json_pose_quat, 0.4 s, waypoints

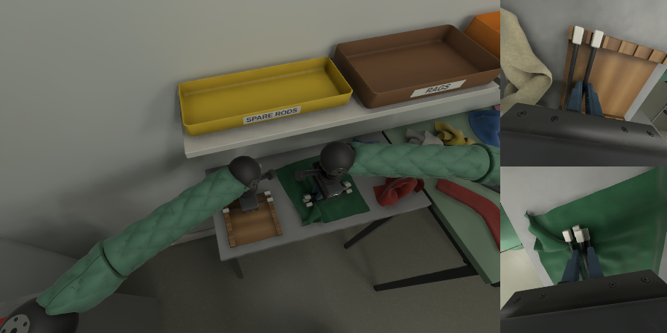R 699 -61 31, 0 2 -100, 100 9 0, 16. L 713 176 27, 0 0 -100, -100 -4 0, 8. Base. Camera 417 211 748, 52 -9 -85, -21 -98 -3
{"right": {"position": [0.699, -0.061, 0.031], "rotation": [0.009, -0.673, -0.739, -0.007], "gripper": 0.016}, "left": {"position": [0.713, 0.176, 0.027], "rotation": [0.001, -0.720, 0.694, 0.000], "gripper": 0.008}, "base": [0.000, 0.000, 0.000]}

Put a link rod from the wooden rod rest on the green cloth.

{"right": {"position": [0.699, -0.061, 0.034]}, "left": {"position": [0.714, 0.175, 0.031], "gripper": 0.005}}
